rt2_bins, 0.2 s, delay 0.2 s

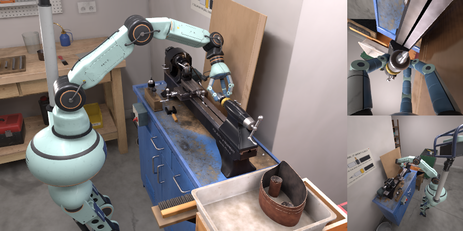R 616 -172 1105, -4 -65 -76, 100 -6 0, 23, tips 0 -42 146, 9 4 146, 0 6 141. Base. Camera -49 -1218 1755, 32 79 -52, 93 -37 0

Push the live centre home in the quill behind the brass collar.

0 128 122 128 128 128 128 212 128 128 128 128 128 128 128 128 128 128 128 128
